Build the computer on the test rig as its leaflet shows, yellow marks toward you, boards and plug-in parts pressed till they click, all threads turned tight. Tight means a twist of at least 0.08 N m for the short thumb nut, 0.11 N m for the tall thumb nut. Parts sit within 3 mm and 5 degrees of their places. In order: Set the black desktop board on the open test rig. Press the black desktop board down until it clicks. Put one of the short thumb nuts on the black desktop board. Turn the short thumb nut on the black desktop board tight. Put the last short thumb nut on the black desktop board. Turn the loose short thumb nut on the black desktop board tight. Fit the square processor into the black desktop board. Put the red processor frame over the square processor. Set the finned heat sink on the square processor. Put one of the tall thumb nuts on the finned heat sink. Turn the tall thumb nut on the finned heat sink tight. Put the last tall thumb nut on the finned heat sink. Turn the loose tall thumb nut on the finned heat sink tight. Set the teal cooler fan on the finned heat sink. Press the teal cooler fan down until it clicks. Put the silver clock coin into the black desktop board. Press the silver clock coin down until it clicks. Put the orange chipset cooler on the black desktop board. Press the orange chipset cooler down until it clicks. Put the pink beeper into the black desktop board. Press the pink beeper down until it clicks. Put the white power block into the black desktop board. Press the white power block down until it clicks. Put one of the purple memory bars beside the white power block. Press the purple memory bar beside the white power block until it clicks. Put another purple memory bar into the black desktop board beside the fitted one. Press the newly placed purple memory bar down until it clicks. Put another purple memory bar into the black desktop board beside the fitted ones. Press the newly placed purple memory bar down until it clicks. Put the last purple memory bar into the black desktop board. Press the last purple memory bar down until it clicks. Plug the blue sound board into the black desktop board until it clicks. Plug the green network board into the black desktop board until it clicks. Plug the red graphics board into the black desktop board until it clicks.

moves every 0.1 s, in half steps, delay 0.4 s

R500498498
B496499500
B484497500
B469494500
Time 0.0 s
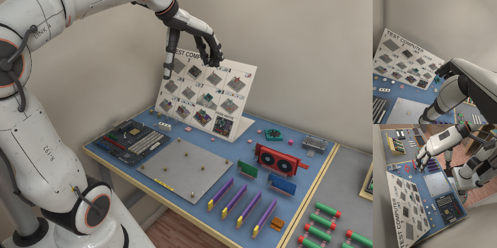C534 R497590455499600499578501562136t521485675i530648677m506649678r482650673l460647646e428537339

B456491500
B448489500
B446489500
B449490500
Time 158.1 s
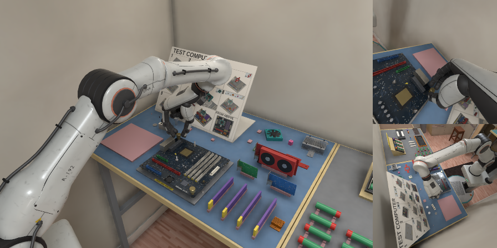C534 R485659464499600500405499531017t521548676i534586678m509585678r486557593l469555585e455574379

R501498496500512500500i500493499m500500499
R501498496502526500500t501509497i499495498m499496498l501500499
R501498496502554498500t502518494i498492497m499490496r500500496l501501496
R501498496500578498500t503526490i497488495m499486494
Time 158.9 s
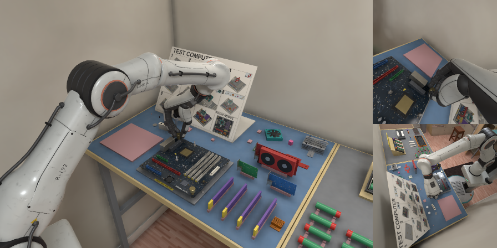C534 R485659464499600499424500565006t520552676i534579678m509580678r486557590l470556581e451563371

R500494498503576497500r500501496l500501497
R500494498503562497500
R502496500503554497500t510524491m499486493r499501496l500501497
R504496501500546498500t511522493i497492497l500501497
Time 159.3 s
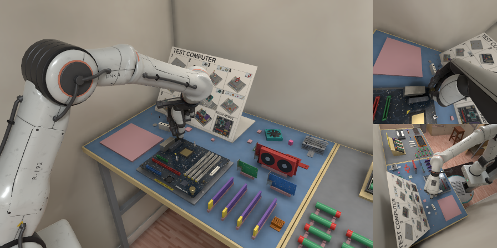C534 R484659463498600499472501596004t518553676i535577677m509580678r486557586l470557578e443552362

R502496500500540498500t512523492i496491496r499501497
R502496498500536498500r500502498
R502500498500534498500t512518494i498494498m500489495
R498506500498530498500t502510496i499495498m500495497r500502500
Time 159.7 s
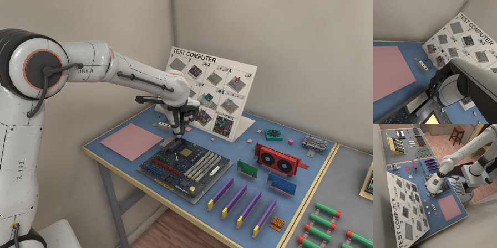C534 R484659463498600500522501597002t516554675i534575677m509580678r486559581l469559573e432545355

R498506500498528498500t502511496m500496498r499501501l500500501
R496506499498530500500t503512495
R496506499498530500500t503513495i498495498m500495498
R496508499498534500500t504514495i498494498
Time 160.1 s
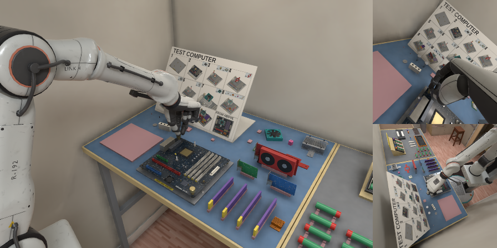C534 R485658464499600501547500588000t521561674i533573676m509574675r486560580l469559573e429544354

R496508499498538502500t504515494m499493497
R496508499498544502500t505516493i499493497r500500499l501500499
R496508499498554500500
R498506500498562500500
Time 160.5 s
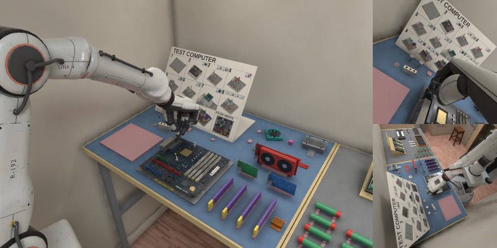C534 R485658463499600501566500575000t519561674i532573676m509575676r485561581l469559573e426543354

R498506502498572500500t506515494r500501499
R500506500498584500500m500492496
R500506500498592500500
R500506502496594501500
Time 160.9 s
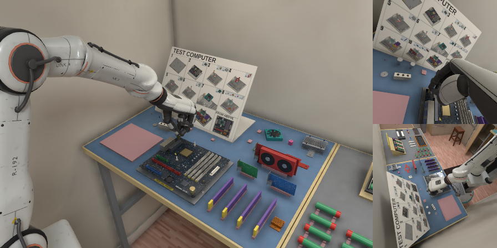C534 R485658463499600501590500544000t518562673i533572676m508576676r485560580l469559573e424545359

R500506502496592501500
R500508500498562502500
R500508500498524502500
hold
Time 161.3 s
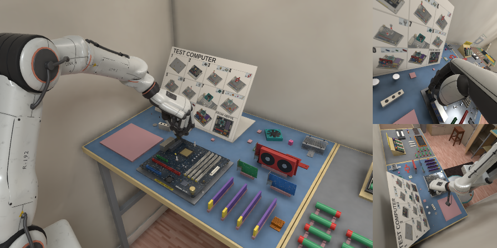C534 R484658463500600502599501488000t517562673i533572676m508576676r486561579l469559572e424550368

hold
Ri498495498
Rt506510497i499499499m500494497r500499502l501499502
Rt505496501i500507501m501502499r500499505l502497504
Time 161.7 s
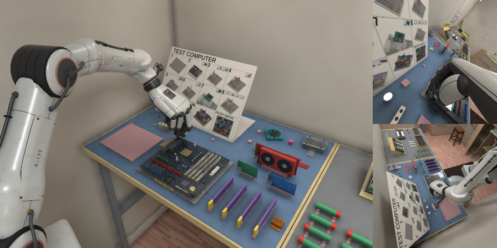C534 R484658464499600501589501454000t517562673i533572676m508577677r486561579l469559572e426559380

Rt505485503i502514502m501509501r500499508l501497509
R500506498t504482504i501515503m501511502r500497511l500498506
Rt504480505r500498508
Rt502487502m500503500r500498505l500500502
Rt500498501r500500502l501500502
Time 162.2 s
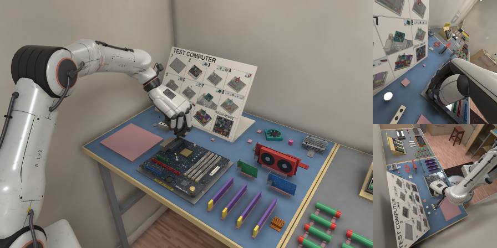C534 R484658464499600500589501454000t518561672i533579676m509580676r486560585l470556577e426560380

Rt499503500i500500499l501500502
Rl501500502
R500496498l500500502
R500494498
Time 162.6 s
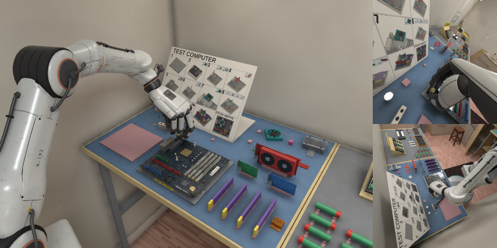C534 R484659464499600500589501454026t522541677i534589679m509588678r486557593l469556582e426560381

R501492496
hold
R498496498
hold
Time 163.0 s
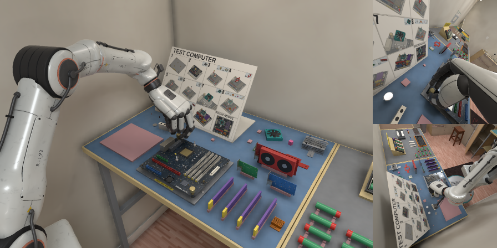C534 R484659464499600500589501454022t521545677i534588678m509588678r486557594l469556584e426560381

hold
Rt500503499m500499500
R500498498500496498500t500504499i500501500
R500498498500486498500t501511497i499497499m500496499r500500498l501500498
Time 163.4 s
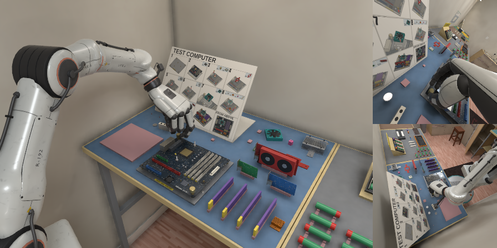C534 R484658464499600500589501454022t521545677i534588678m509588678r486557594l469556584e426560380

R499498496500472500500t500501500i500497500m500498500r500499500l501500500
R499498496500446500500t501506499i500497500m500497499r500500499l501500499
R501498496502420498500t500501500i500501500m500499500r500501497l500500498
R501498496502410500500t500503500i500499500m500499500r500501496l500500497
R499498494502406500500t499495501i500500501m500501501r500500502l500500502
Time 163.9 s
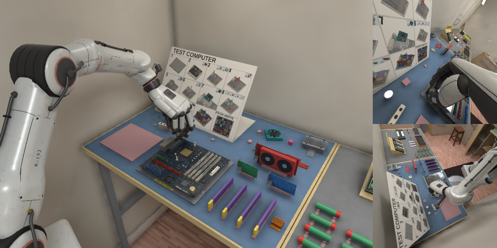C534 R484658464500600500593500464013t522552675i533586677m509585677r486557593l470556583e426557378

R499498494502416498500t498494501r500500503l500500503
R499500494502428498500t498493501
R501498496502438500500t499498500r500500501
R503496497504450501500
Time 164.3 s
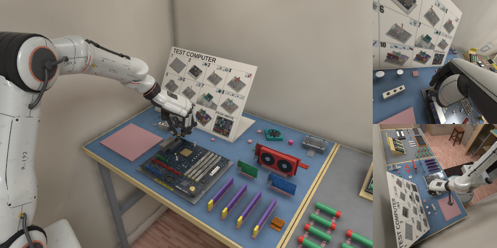C534 R484658464499600499596501527012t523551676i533586678m509585677r486557591l470556582e424547363

R503496495504458501500t499500500
R501496496502464500500
R501498496502468500500
R501498496502470502500
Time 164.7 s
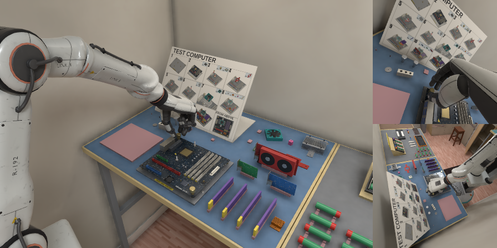C534 R484659464500600499572501569017t522547676i533586678m509585678r486557594l469556584e426544356

R501498496502472502500t500499501
R501496496502472500500
R500496498502472500500
R500498498500470502500
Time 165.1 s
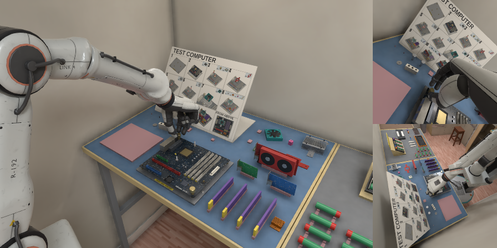C534 R484659463500600499552501585016t521548676i533586678m509585678r486557594l469556584e428544354

R500498498500464502500t500499500
R500498498502460502500
R501498496502454500500
R502498498502446500500
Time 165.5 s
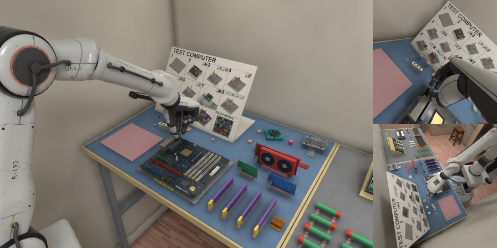C534 R484659463500600499532501595017t521548677i533586678m509585678r486557594l469556584e430544354

R504498499502438502500t497499500
R503502497500428502500
R501504496500418502500t498499500
R503504497500440502500
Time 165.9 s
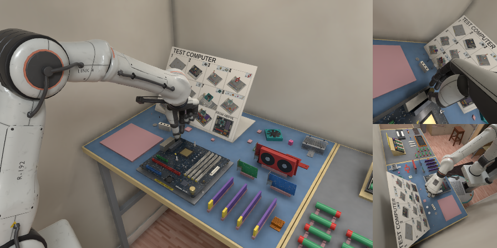C534 R484659464501600500497500600016t522548677i533586678m509585678r486557594l469556584e435547357

R503502497499476504500t499498500
hold
Rt501500500
Rt501502500i500498500m500499500
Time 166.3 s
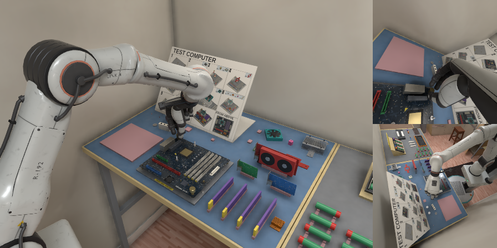C534 R484659464501600500451500587016t521548677i533586678m509585678r486557594l469556584e443553363

Rt501505500i500495500m500495500
R500498498500502500500t500505500i500494500
R500500498500508500500t500505500i500494500m500495500
R498500498502518500500t500502499i500497499m500499499
R499498496502542500500t501512496i499494497m499495497r500500497l501500498
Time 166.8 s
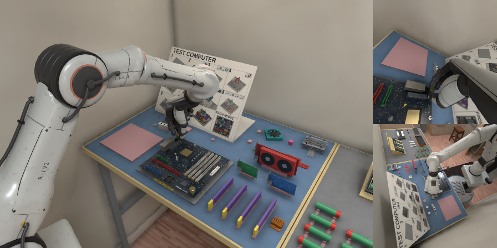C534 R485659464499600500447500585015t521548677i533585678m509585678r486557594l469556584e446556365

R501498496500568500500t502522492i498490496m499491495r500500496l501501496
R500496498500574498500t504525491i497488496m499489495r500500496
R498496500500568498500i497488495r500500496l501501496
R500496500502558498500t507524491i497488495m499489495r500500496l501501497
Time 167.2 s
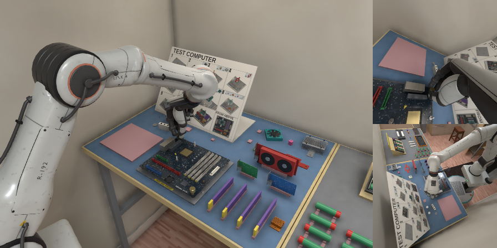C534 R484659464499600500457499590009t521550677i534581678m509581678r486557594l469556584e443552362

R502496500501548496500t509523492i497489496r500500496l500501497
R502494500501542496500t511523492r500501496l500501497
R504494501500536498500
R504494499500532498500t514523492m500488495r499501496l500501497
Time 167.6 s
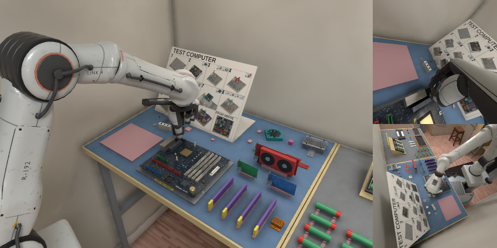C534 R484660463498600500507501600004t516554675i534578677m508580677r486557588l470557579e434546356

R504494499500530498500
R502494500500528498500t516523492r499501497l500501497
R502494500500528498500
R502496498500530498500t518523492m500488494r500502498
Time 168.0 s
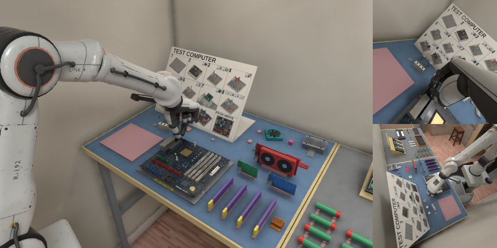C534 R484660463498600500537501593003t513554675i534577677m508580677r486558584l470558576e430544354

R504496499498532498500
R504496499498536500500
R504498499498542500500t519523492i497491496m499486493r500501499
R502498498498550500500
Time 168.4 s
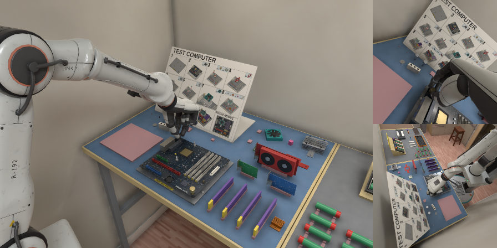C534 R484660463499600501556500583003t513555675i534577677m508581678r486559580l469560573e427544354

R500502498498564500500t517520493i498493497m499489495
R500508500498574498500t500510496i499496498m499494497r499500501
R500510502498582498500t501511495l500499501
R500510502496588499500t501512495i499495498
